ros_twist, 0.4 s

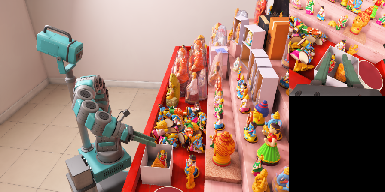R 86 -486 152, 74 -50 -46, -44 -87 23, 32. Camera -332 -1190 851, 43 76 -50, 85 -53 -7

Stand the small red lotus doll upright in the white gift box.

twist: {linear: {x: -0.058, y: 0.040, z: 0.131}, angular: {x: 0.00, y: 0.00, z: 0.00}}
gripper: {position: 0.056}
